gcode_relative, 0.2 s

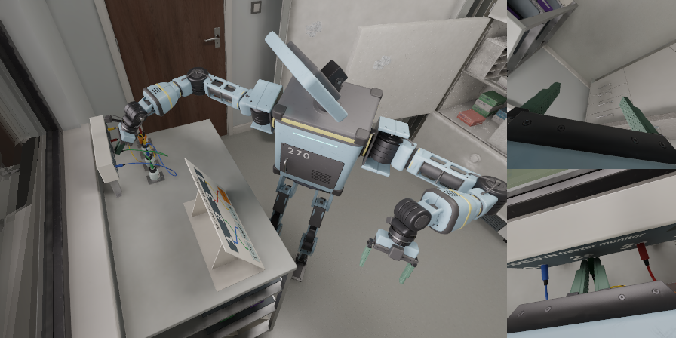R 356 -797 144, 44 -37 -82, -64 -76 -1, 11. L 440 340 200, 42 -1 -91, 1 100 -1, 110. Base. Camera 962 98 1031, -64 -25 -73, -42 91 5

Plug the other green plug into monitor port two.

T1 G91 G1 X6.7 Y-5.4 Z-1.1 A-0.4 B-0.3 C0.0 S0.0
